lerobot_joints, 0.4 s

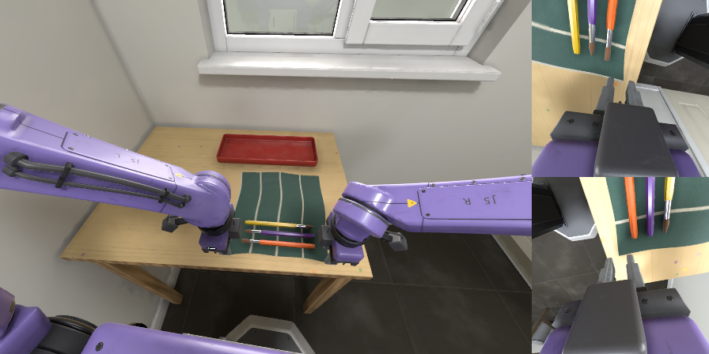R joints 143 38 48 139 95 71 147, 323 -122 55, 3 0 -100, 100 5 3, 24. L joints 165 21 32 142 -30 -49 -12, 312 133 57, 4 0 -100, -100 -5 -4, 24. Torso joints 621. Base. Camera 128 10 534, 66 9 -75, 13 -99 0
{"right_j1.pos": 143.0, "right_j2.pos": 38.4, "right_j3.pos": 48.4, "right_j4.pos": 138.9, "right_j5.pos": 95.2, "right_j6.pos": 70.6, "right_j7.pos": 147.0, "right_grip.pos": 25, "left_j1.pos": 164.7, "left_j2.pos": 21.0, "left_j3.pos": 32.2, "left_j4.pos": 142.2, "left_j5.pos": -29.8, "left_j6.pos": -48.5, "left_j7.pos": -12.3, "left_grip.pos": 25, "t1.pos": 620.8, "forward.pos": 0.0, "left.pos": 0.0, "turn_left.pos": 0.0}

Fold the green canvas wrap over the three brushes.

{"right_j1.pos": 139.5, "right_j2.pos": 35.9, "right_j3.pos": 47.0, "right_j4.pos": 138.3, "right_j5.pos": 92.3, "right_j6.pos": 66.9, "right_j7.pos": 150.7, "right_grip.pos": 25, "left_j1.pos": 162.0, "left_j2.pos": 18.4, "left_j3.pos": 29.9, "left_j4.pos": 143.0, "left_j5.pos": -34.7, "left_j6.pos": -42.7, "left_j7.pos": -12.2, "left_grip.pos": 25, "t1.pos": 620.8, "forward.pos": 0.1, "left.pos": 0.0, "turn_left.pos": 0.0}
